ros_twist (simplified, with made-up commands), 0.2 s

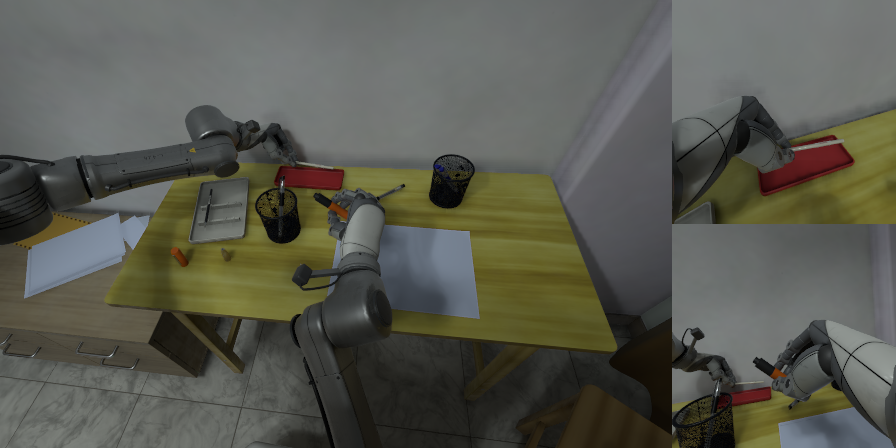R 608 -110 157, 70 50 -51, 71 -43 56, 9, tips 16 33 135, 25 59 135, 5 59 134, -12 69 132. L 833 48 64, 0 -54 -84, -100 -1 0, 0, tips 17 -42 134, 18 -58 136, 7 -48 68, -11 -47 60. Base. Camera 199 -199 627, 61 14 -78, 16 -99 -6

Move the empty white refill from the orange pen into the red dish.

right_twist: {linear: {x: 0.000, y: 0.000, z: 0.000}, angular: {x: 0.00, y: 0.00, z: 0.00}}
right_gripper: {position: 0.000}
right_thumb: {thumb_x: 0.000, thumb_y: 0.000, thumb_z: 0.000}
right_index: {index_x: 0.000, index_y: 0.000, index_z: 0.000}
right_middle: {middle_x: 0.000, middle_y: 0.000, middle_z: 0.000}
right_ring: {ring_x: 0.000, ring_y: 0.000, ring_z: 0.000}
left_twist: {linear: {x: -0.003, y: 0.001, z: -0.091}, angular: {x: 0.06, y: -0.03, z: 0.00}}
left_gripper: {position: 0.000}
left_thumb: {thumb_x: 0.000, thumb_y: 0.000, thumb_z: 0.000}
left_index: {index_x: 0.000, index_y: 0.000, index_z: 0.000}
left_middle: {middle_x: 0.000, middle_y: 0.000, middle_z: 0.000}
left_ring: {ring_x: 0.000, ring_y: 0.000, ring_z: 0.000}
cmd_vel: {linear: {x: 0.000, y: 0.000}, angular: {z: 0.00}}
